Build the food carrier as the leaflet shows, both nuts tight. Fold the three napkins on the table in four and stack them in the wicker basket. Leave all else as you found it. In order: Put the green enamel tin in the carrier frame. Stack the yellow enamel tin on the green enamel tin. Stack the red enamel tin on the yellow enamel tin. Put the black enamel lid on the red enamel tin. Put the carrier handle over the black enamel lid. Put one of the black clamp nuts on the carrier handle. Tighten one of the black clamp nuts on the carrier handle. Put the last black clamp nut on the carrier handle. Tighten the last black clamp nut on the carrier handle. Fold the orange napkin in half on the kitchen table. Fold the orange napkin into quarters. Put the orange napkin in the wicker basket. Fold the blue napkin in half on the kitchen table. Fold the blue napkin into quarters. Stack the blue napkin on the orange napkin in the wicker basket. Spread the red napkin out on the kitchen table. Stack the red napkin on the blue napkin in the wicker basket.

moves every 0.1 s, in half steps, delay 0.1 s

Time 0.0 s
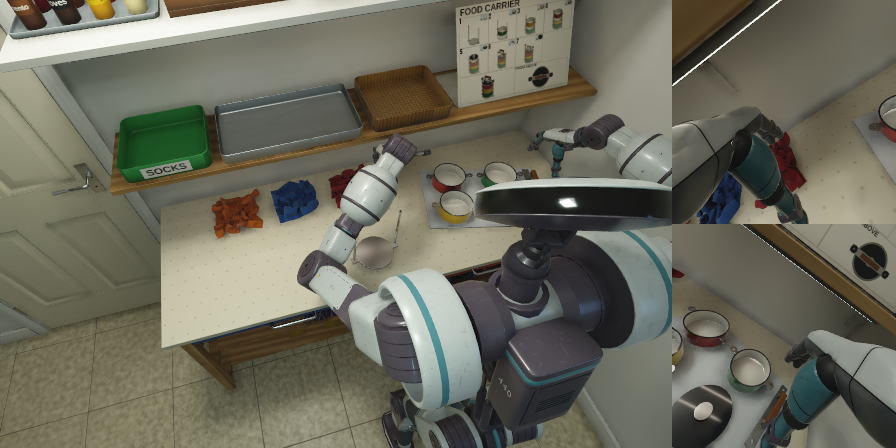C555 R681758501500600501473499596119t521486652i530630654m506630655e744698375 L539768496500600500528500404119t521513652i530370654m506370654e483757384

hold
Rt500498500i500503499m500501500
Rt500490496i500512494m500507496
Rt499481490i500519489m500514491
Rt500476484i500524482m500523483
Rt501479484i500520482m500524482
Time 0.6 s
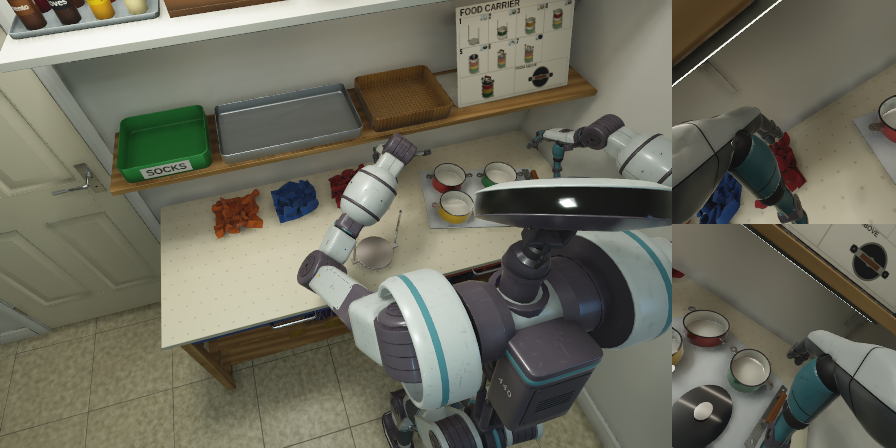C555 R681758501500600501473499596119t521478648i530639650m506636651e744698375 L539768496500600500528500404119t521513652i530370654m506370654e483757384

Rt501486488i500513487m500515487
Rt497494493i500506493m500508492
Rt498497496
Rt500500498i500499500m500500501
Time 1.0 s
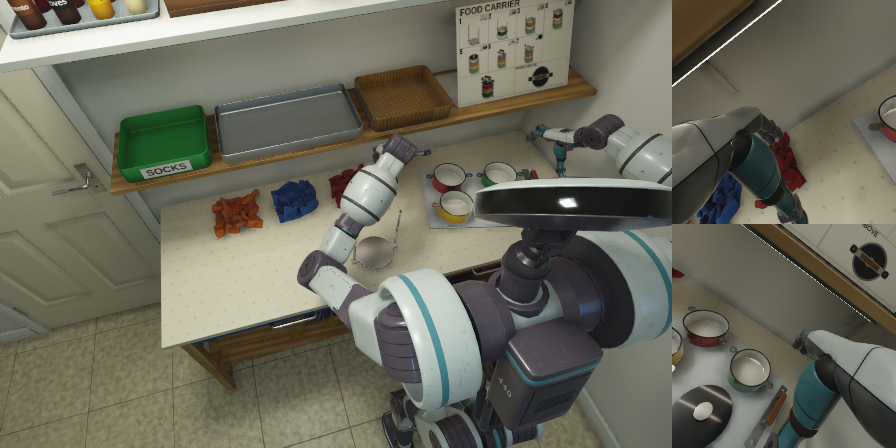C555 R681758501500600501473499596119t520456631i530659632m506659632e744698375 L539768496500600500528500404119t521513652i530370654m506370654e483757384

R497502503t502504502i500495505m500495505 L494500489
R491504505500502500500t501507507i500491508m500491508 L484500474
R486508509500504500500t501510510i500489510m500489509 L469500456
R481510513500506500500t500509508i500495504m500495504 L454498442
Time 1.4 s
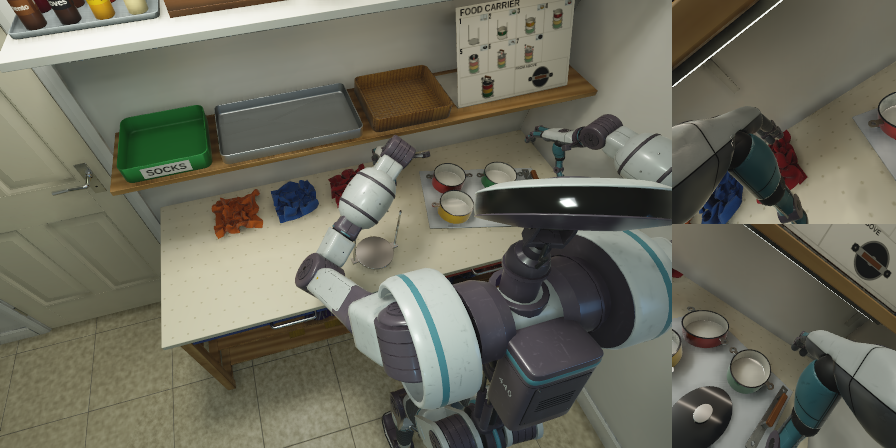C555 R681759502500600501474499597119t521461635i530653637m506654638e743698375 L537768493500600500528500404119t521513652i530370654m506370654e482758382

R476512517500506500500t500504504i500496504m500496504 L439500441498504501500
R476514517500506500500t500502501 L427502450498508501500
R476516517499506498500 L419504459498510501500e428492441
R476518517499508498500t500501501 L417506464498512501500
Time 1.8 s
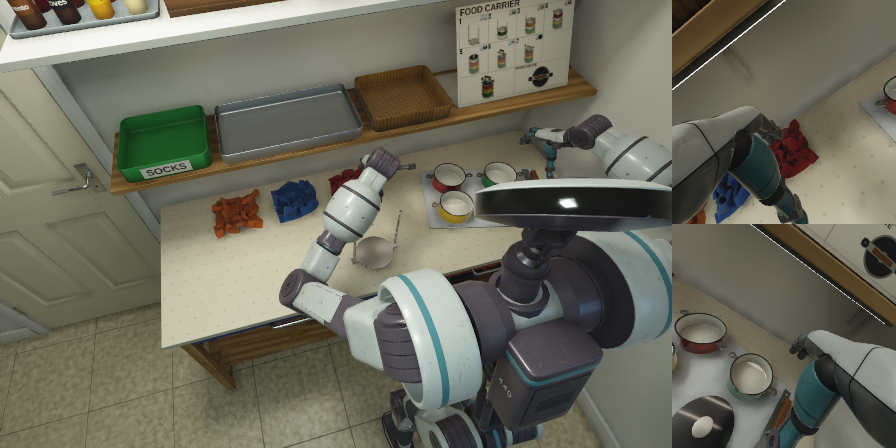C555 R676761504499600501478499597119t521467641i530648642m506649643e740707379 L526767482500600500525500403119t521514652i530370654m506370654e471760371

R476518515500508500500t500501500i500499500 L416504468500512500500
R478518514500506500500t500499499i500497501m500498500 L417506470499512498500
R479518514502506499500t500497498i500500499m500499500 L415506469499512498500
R482520515501508497500t499500500i500501500 L415506469498510501500
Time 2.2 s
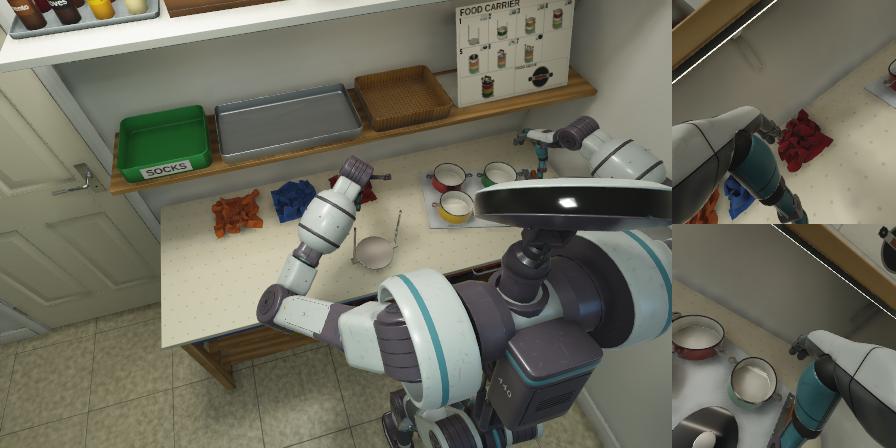C555 R671765508500600500483500599119t522470642i530645643m506647643e735716383 L507768474500600500515500401119t521514652i530370654m506370654e457758358

R482522515499508498500t500499499m500501500 L416510468498512501500
R482522515500506500500 L418508468499514498500
R482522515500506500500 L419508463499518498500
R481522513500508500500t501500500 L420506461500524500500
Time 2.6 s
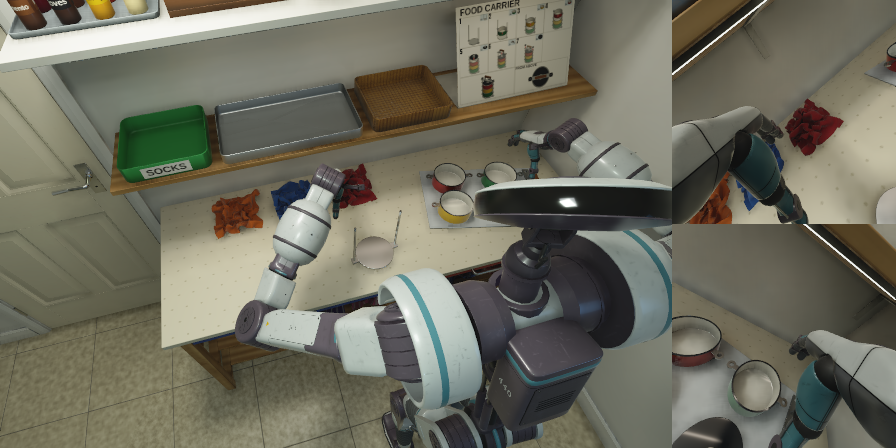C555 R668769511500600500488500599119t521469641i530647642m506647643e731723386 L491770468500600500507500400119t521514652i530370654m506370654e445754344

R483522512499508498500 L419506459500528500500
R483526511499508498500 L421506456499528498500
R485526512502508499500 L422506456497528499500
R485526512502506499500 L424506453499530498500
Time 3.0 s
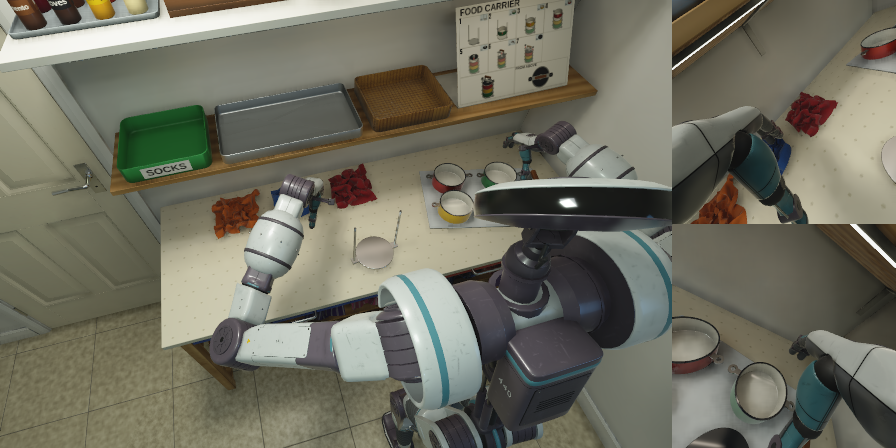C555 R664775514500600500495500600119t521469641i530647642m506648643e726730389 L472771458499600500485500401119t521514652i530370654m506370654e434745329

R487526511500506500500 L430506453499532498500
R487526511 L438506452499530498500
R487528511 L452506456497530499500
R487530511 L464506458497532499500
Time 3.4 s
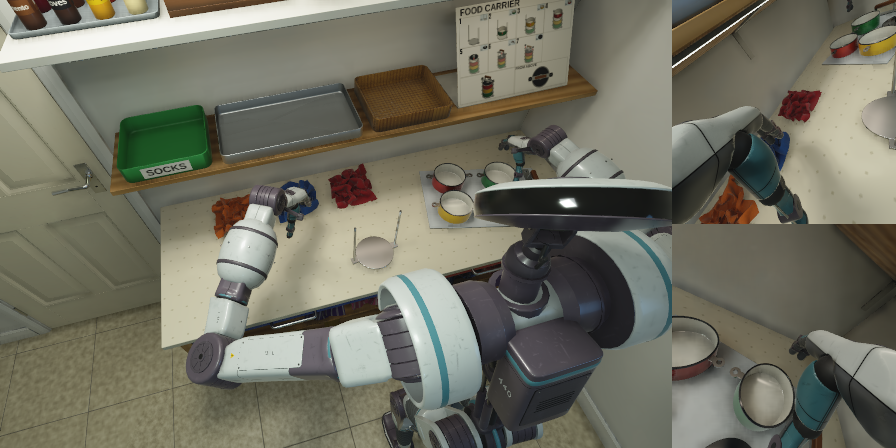C555 R661780516500600500498500600119t521469641i530647642m506648643e722735391 L458772448500600501463500407119t521514652i530370654m506370654e426735316

R491530510 L474504458499532498500
R492528507 L480504456499530498500
R495530504 L483504453498530501500
R496530501 L488504453498532501500
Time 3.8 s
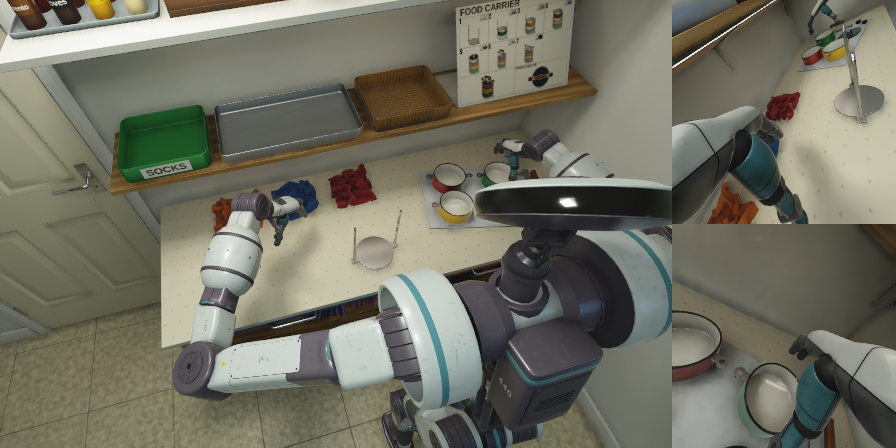C555 R659787518500600500498500600119t521469641i530647642m506648643e718739392 L453773439500600501443501418119t521514652i530370654m506370654e422729308

R500530500 L491504452497532499500
R500532500 L493504451497532499500
R500532500 L496504448497532499500
R500534500 L503504448497532499500
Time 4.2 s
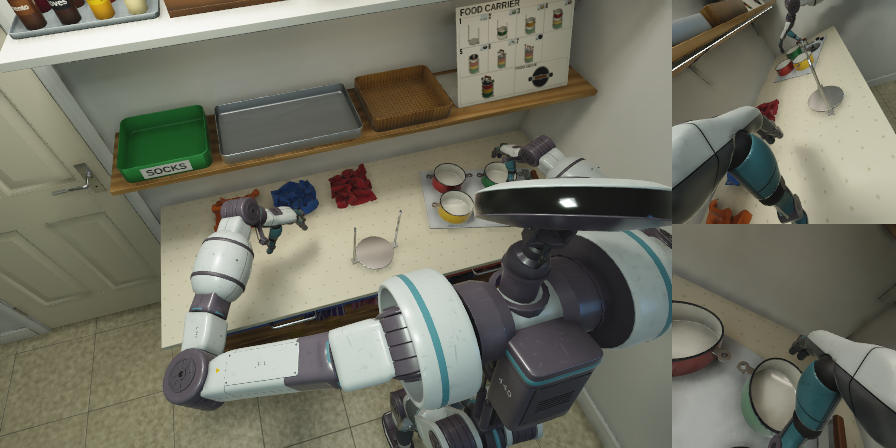C555 R658793518500600500498500600119t521469641i530647642m506648643e717741392 L451773428499600501425500433119t521514652i530370654m506370654e420725303

R500528500 L505502454497528499500
R500522500 L506500464497520499500
R500512500 L505502477498512501500
hold
